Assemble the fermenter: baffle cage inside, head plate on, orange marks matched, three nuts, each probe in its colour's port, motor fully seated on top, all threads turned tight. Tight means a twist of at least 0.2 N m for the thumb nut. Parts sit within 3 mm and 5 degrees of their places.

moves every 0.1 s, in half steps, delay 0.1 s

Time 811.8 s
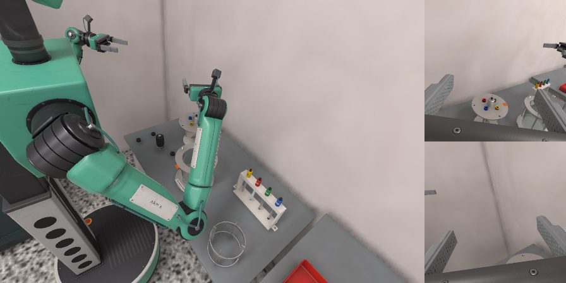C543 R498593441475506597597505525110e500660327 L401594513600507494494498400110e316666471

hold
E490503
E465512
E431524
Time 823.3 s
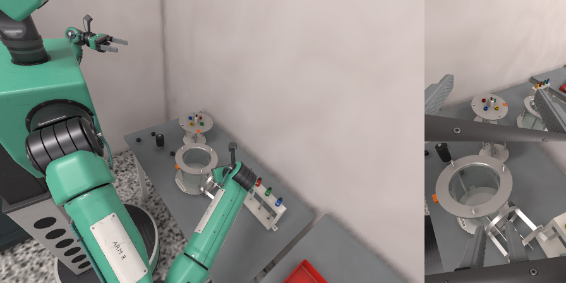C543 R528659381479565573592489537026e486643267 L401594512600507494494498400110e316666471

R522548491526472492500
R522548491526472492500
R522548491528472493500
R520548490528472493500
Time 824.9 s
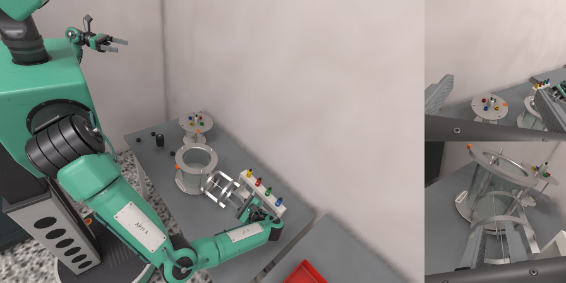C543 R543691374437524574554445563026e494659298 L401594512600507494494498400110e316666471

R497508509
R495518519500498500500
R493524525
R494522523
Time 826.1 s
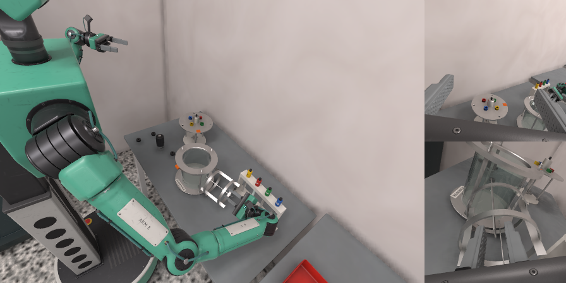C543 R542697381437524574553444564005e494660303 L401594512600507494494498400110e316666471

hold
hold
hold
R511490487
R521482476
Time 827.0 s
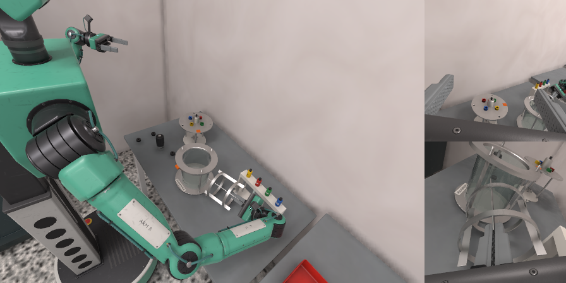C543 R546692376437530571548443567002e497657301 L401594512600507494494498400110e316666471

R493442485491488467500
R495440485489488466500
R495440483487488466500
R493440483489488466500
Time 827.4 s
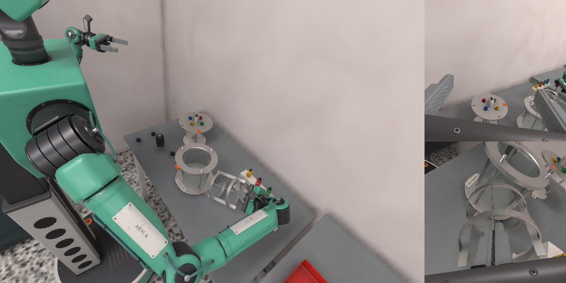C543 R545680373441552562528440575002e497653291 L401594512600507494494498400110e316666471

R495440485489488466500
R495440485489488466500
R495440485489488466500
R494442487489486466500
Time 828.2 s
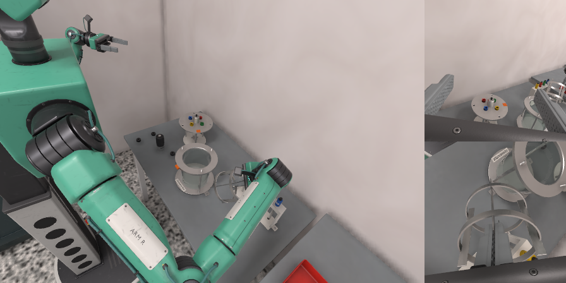C543 R543658367468586540485453587002e501638278 L401594512600507494494498400110e316666471

R484456503489488466500
R480456508489488466500
R467450520490488469500e522462497
R452446534491490473500e531460509
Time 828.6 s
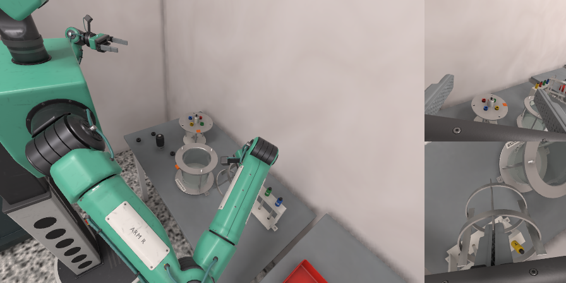C543 R539649369488595530467468589002e503632276 L401594512600507494494498400110e316666470

R437450550492492476500e537466528
R426460565495492479500e540472542
R418472573495492483500e545478559
R418482575495494483500e546480572
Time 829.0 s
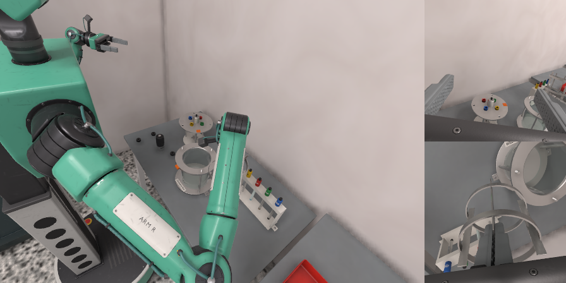C543 R524640382504597523457481588002e513624284 L401594512600507494494498400110e316666471

R417486576495494483500e550468584
R417486576495494483500e553454596
R420488575495494483500e551446606
R420486575495494483500e548440615
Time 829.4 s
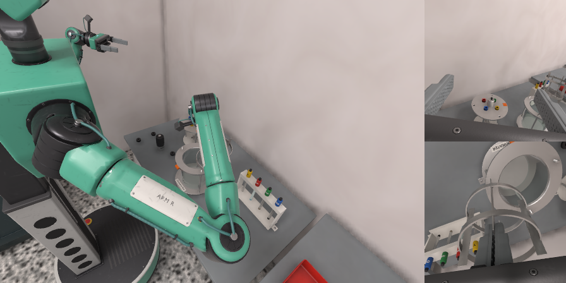C543 R510638395514597519452490587002e521619297 L401594512600507494494498400110e316666471

R427486567497494486500e536440613
R437488558498494489500e528436599
R453492541499496491500e516440578
R470492525500496494500e510452550
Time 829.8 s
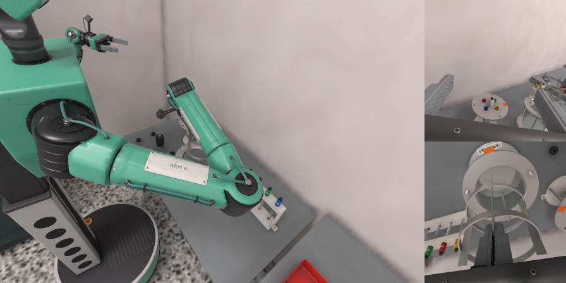C543 R494637410524596516448499585002e530603324 L401594512600507494494498400110e316667471

R486494510501498498500e501476526
Re502490511
hold
R501496498501500498500
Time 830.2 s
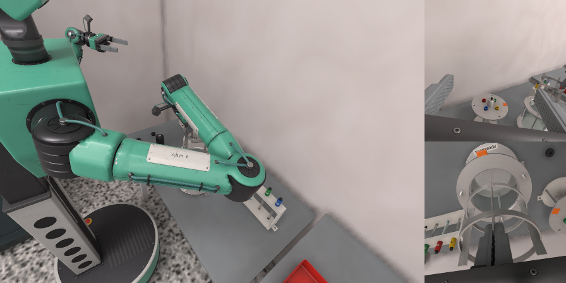C543 R493636412524596516448499585002e531600327 L401594512600507494494498400110e316666471

hold
hold
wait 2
R499498496501500498500
R498498493
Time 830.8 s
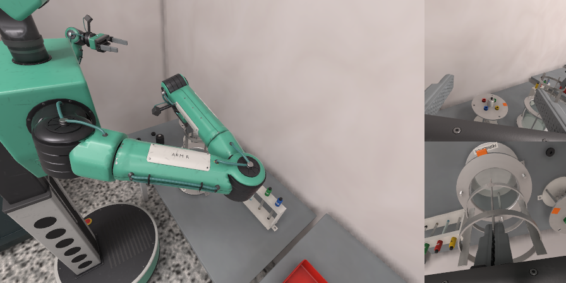C543 R493636412525596516447500585002e531600327 L401594512600507494494498400110e316666471

hold
hold
hold
R501520496501492498500
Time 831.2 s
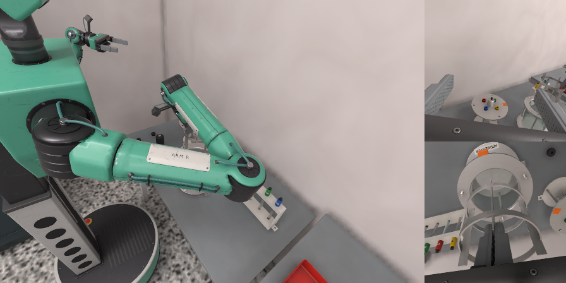C543 R493636411525596515447500585002e531600327 L401594512600507494494498400110e316666471

R502542494501486498500
R501548492500486500500
R502542494502490501500
R499540496
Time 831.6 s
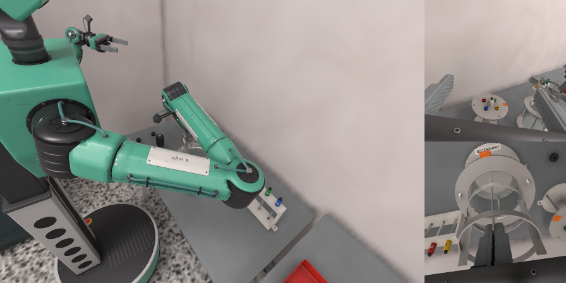C543 R493645411523596517441500580002e530605323 L401594512600507494494498400110e316666471

R499540497
R499552497
R499566497
R499580497
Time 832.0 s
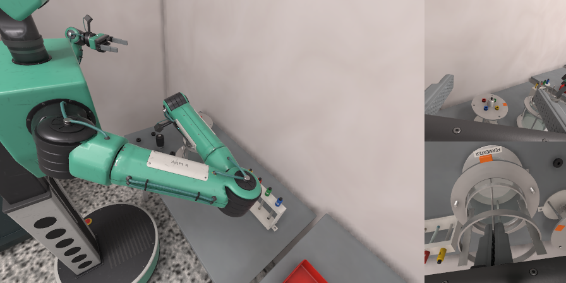C543 R493655411523596518440499580002e528611321 L401594512600507494494498400110e316666471

R499588497
R499592497
R497590497
R499580497
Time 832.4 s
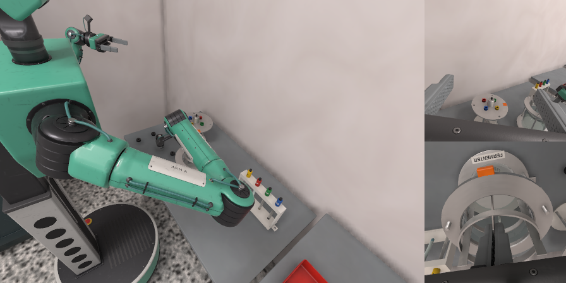C543 R493674411523596518440499580002e525620319 L401594512600507494494498400110e316666471

R499564497
R499544497
R499526497
R499510497
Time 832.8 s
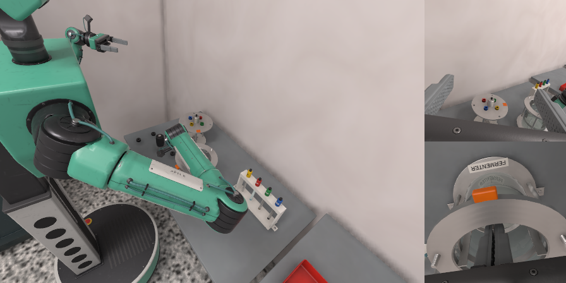C543 R493687411523596518440499580002e523625318 L401594512600507494494498400110e316666471

hold
hold
R499500497500500500512
hold
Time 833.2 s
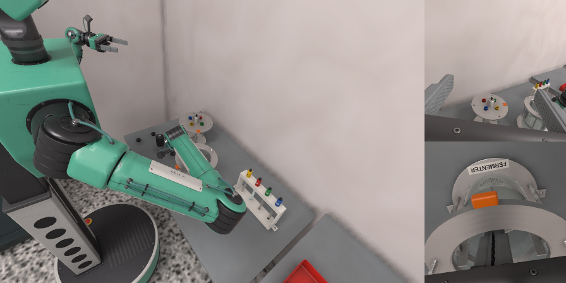C543 R493688411523596518440499580006e523625318 L401594512600507494494498400110e316666471

hold
hold
R501494498
R501474498
R501450498500502500500
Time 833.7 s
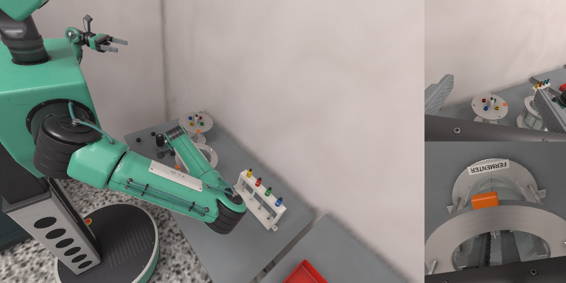C543 R493688411523596518440499580014e523625318 L401594512600507494494498400110e316666471

R499442496497510503500
R501450492495518507500
R505466487493526512500
R509478480493532514500
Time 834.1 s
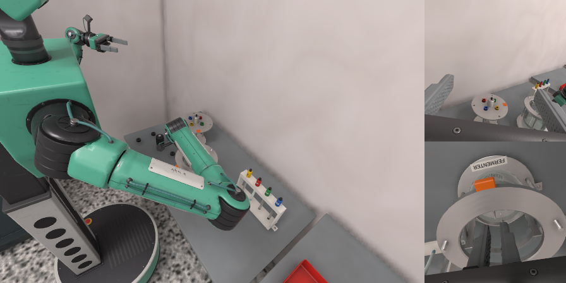C543 R494677410521597514447499585014e525621319 L401594512600507494494498400110e316666471

R515484471493534514500
R520486463493534514500 L501500496499500502460
R527486454495534515500 L513508494501498509460
R533484450496534516500 L531522492502496518460
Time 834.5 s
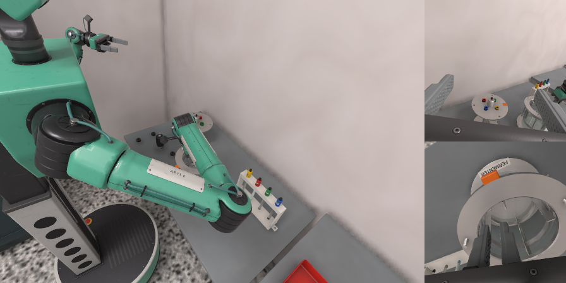C543 R497674405514599506466499594014e525620316 L401594512600507494494498400109e316666471

R539482444496534516500 L558540487503496520471
R546482438496534516500 L583554483501496520500
R553482430498534516500 L594560481500496517500
R554482426500536517500 L596562481501496515500
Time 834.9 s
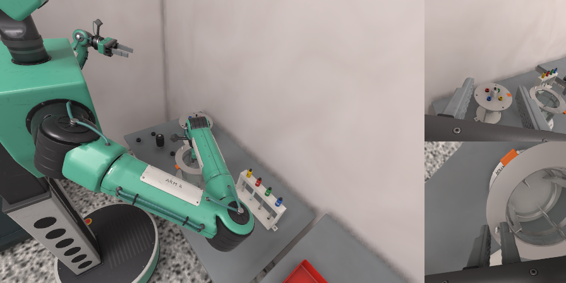C543 R506670393502600501493500600014e523614298 L415604510597522497497498400058e313662475

R547484434503536516500 L594560481503496516500
R539486444503534516500 L594562481502496518500
R534488453503532516500 L593562483501496522500
R533488455503534516500 L593562483501496522500
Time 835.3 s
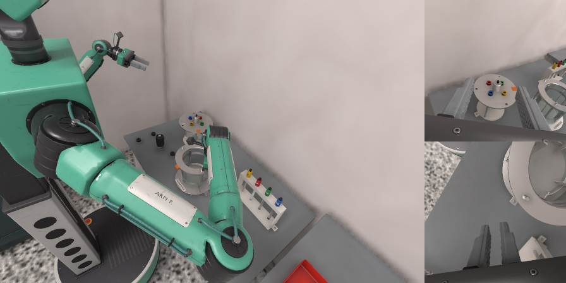C543 R515668381491600503516499599014e519611286 L433616507595532499499499400058e316660482

R533486455503536516500 L595562483500494523500
R537486452505534515500 L596564481500494523500
R544484442507532515500 L593562483500496523500
R555482430508534513500 L594562481501496522500e611518529
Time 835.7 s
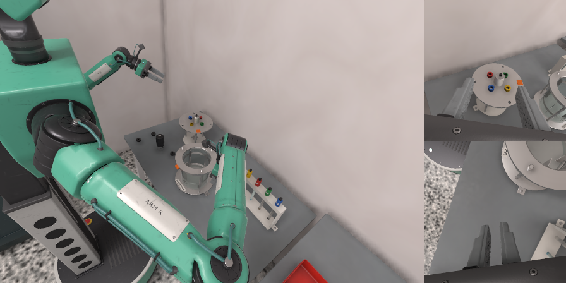C543 R522665372481598509539499592014e514607275 L453629504588547502503499400058e328657495

R558480427508534513500 L594562481501496522500e620524514
R553482434510534514500 L594560481499496521500
R546484442510534512500 L593560483500496519500
R539486452510534512500 L593562483498496516500
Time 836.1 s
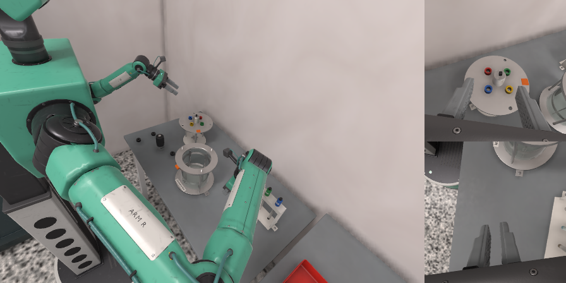C543 R536661356474594522563500578014e504599261 L475644500579562505507500400058e357662499

R532486465511534510500 L592562482498496516500
R525488473511534510500 L587564483500496517500
R517492483512532509500 L578564485499496521500
R510494491511528506500 L562562488498496525500
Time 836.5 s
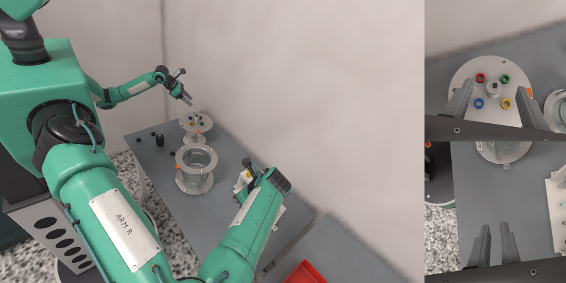C543 R542659350473590534578500562014e500597257 L492656497571570507509500400058e372664496

R503494497509520505500 L536548494498496518500
R500494500505514504500 L511534498500498511500
R497496503504508501500 L496516501501498504500
hold
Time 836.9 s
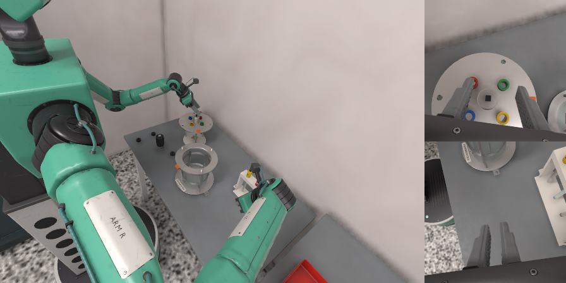C543 R544659348475586544587500549014e498594254 L501667496561579508512500401058e383664494

hold
hold
hold
hold
R495496502
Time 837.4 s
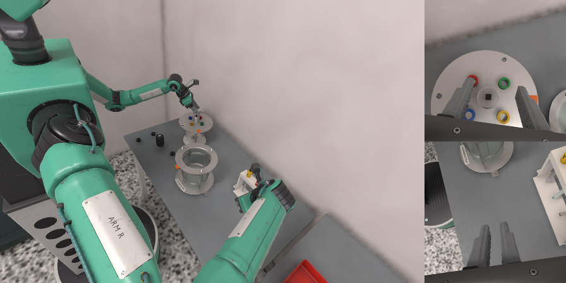C543 R544659348476586545588500548014e497594254 L501668495561579508512501401058e384664494

R494496504 L495496502
hold
hold
hold
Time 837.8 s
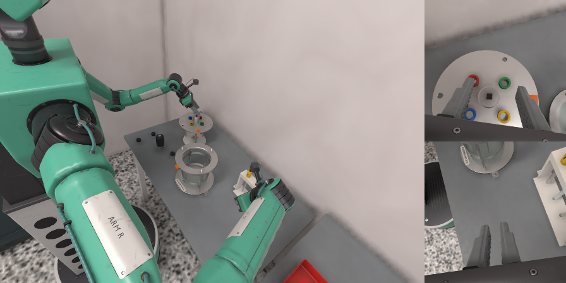C543 R543659349476586545588500548014e497594254 L500668496561579508512501401058e383664494

L496520505
L495540509499500502500
L493556508e485516484
L494554504
